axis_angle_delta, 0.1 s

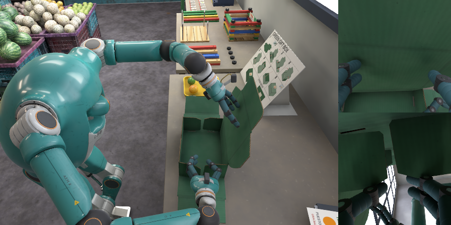R 558 -124 91, -5 99 -15, -99 -3 12, 29, tips 0 -19 143, 12 26 146, -12 28 147. L 662 -6 222, 63 -14 -76, -4 -99 15, 102, tips 0 61 145, 12 -59 146, -12 -59 146. Base. Camera 535 -711 790, -12 77 -63, 99 12 -4

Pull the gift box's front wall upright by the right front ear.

right position: 0.1 -0.1 -1.4; rotation: -0.44 0.89 -0.12 1.5; gripper: 3.9; thumb: 0.0 -0.9 0.3; index: 0.0 0.2 0.0; middle: 0.0 0.0 0.0
left position: -3.8 3.8 0.2; rotation: -0.42 0.89 -0.18 5.6; gripper: 10.3; thumb: 0.0 0.0 0.0; index: 0.0 -0.1 0.0; middle: 0.0 0.0 0.0
base: 0.0 0.0 0.0
